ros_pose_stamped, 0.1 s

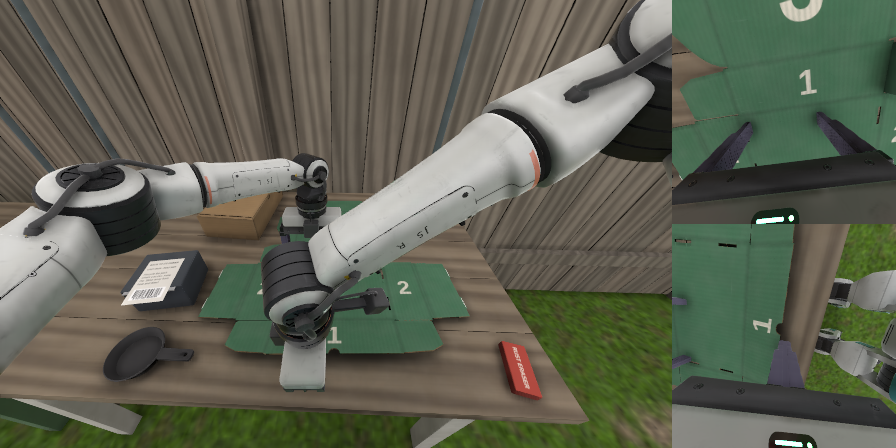R 314 40 41, 12 0 -99, -99 -2 -12, 0. L 543 61 17, -12 0 -99, 1 -100 0, 120. Base. Camera 153 1 471, 78 1 -62, 2 -100 0
right_pose: {position: {x: 0.3142, y: 0.0404, z: 0.0408}, orientation: {x: -0.713, y: 0.698, z: -0.043, w: 0.042}}
right_gripper: {position: 0.0000}
left_pose: {position: {x: 0.5434, y: 0.0612, z: 0.0168}, orientation: {x: 0.998, y: 0.006, z: -0.060, w: 0.001}}
left_gripper: {position: 0.1196}
base: {forward: 0.0000, left: 0.0000, turn_left: 0.000}

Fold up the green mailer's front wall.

right_pose: {position: {x: 0.3303, y: 0.0417, z: 0.0523}, orientation: {x: -0.709, y: 0.694, z: -0.087, w: 0.087}}
left_pose: {position: {x: 0.5397, y: 0.0620, z: 0.0021}, orientation: {x: 0.998, y: 0.006, z: -0.070, w: 0.001}}
left_gripper: {position: 0.1200}
base: {forward: -0.0001, left: 0.0001, turn_left: 0.001}
